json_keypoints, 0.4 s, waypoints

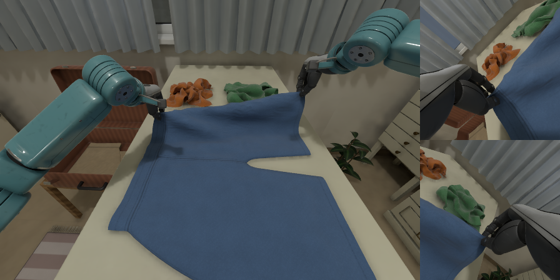R 726 -330 912, 21 -3 -98, 97 -12 22, 0, tips 17 43 123, 22 56 126, 4 51 123. L 729 113 850, 21 -2 -98, -97 13 -21, 0, tips 19 -42 123, 23 -59 125, 3 -56 124. Base. Head -5 41. Camera 259 -7 1148, 75 -7 -66, -9 -100 0
{"right": {"points": [700.5, -326.0, 1029.2, 716.4, -328.7, 909.9, 735.8, -331.1, 914.2], "thumb": [17.1, 42.5, 122.9], "index": [21.8, 56.2, 125.6], "middle": [3.6, 51.2, 123.2]}, "left": {"points": [703.9, 115.7, 967.5, 719.6, 114.1, 848.1, 739.3, 111.4, 852.4], "thumb": [19.2, -42.3, 122.5], "index": [23.4, -59.4, 125.4], "middle": [3.5, -55.9, 124.4]}, "base": [0.0, 0.0, 0.000], "head": [-0.088, 0.714]}

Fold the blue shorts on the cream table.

{"right": {"points": [676.4, -322.7, 1048.3, 696.1, -325.7, 929.6, 715.3, -328.2, 934.5], "thumb": [20.2, 76.1, 103.7], "index": [19.3, 29.8, 112.1], "middle": [4.6, 42.7, 118.5]}, "left": {"points": [693.1, 116.9, 972.7, 713.5, 114.6, 854.0, 733.2, 112.0, 859.2], "thumb": [20.7, -74.3, 104.3], "index": [19.2, -34.7, 113.8], "middle": [4.8, -45.9, 119.3]}}
